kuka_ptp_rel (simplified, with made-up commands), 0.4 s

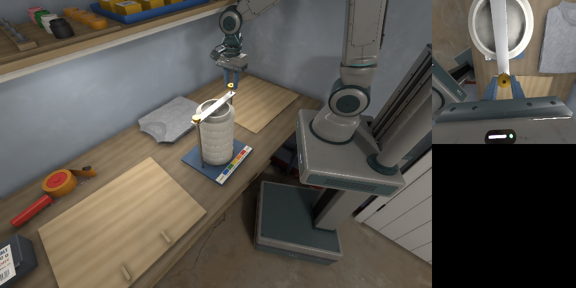R joints 16 11 12 114 -2 57 -68, 471 -36 324, -2 1 -100, 91 -42 -2, 27. Torso joints 595. Base. Camera 368 668 736, 17 -67 -73, -98 -21 -3

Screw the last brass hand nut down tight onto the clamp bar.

PTP_REL {A1 -0.13, A2 0.90, A3 -0.05, A4 0.67, A5 -0.23, A6 -1.52, A7 0.23}
GRIP(17.1)
